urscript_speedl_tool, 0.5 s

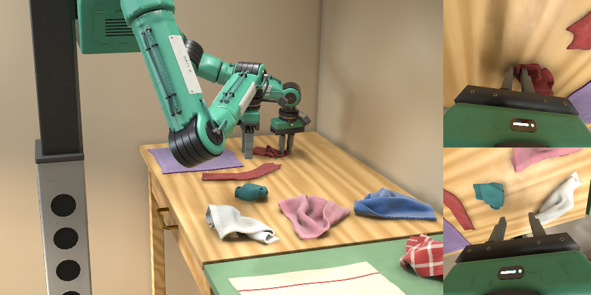R 69 537 1685, -2 100 -2, 10 -2 -100, 50. L 223 689 2169, -4 99 11, -92 0 -39, 17. Base. Camera 846, 0 30 95, 100 0 0

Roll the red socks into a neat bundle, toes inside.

speedl(in_tool([0.000, 0.000, 0.000, 0.00, 0.00, 0.00]), a=5) # right
rq_move(138) # right
speedl(in_tool([-0.001, 0.000, -0.002, 0.00, 0.01, -0.01]), a=5) # left
rq_move(222) # left
set_base([0.000, 0.000, 0.000])
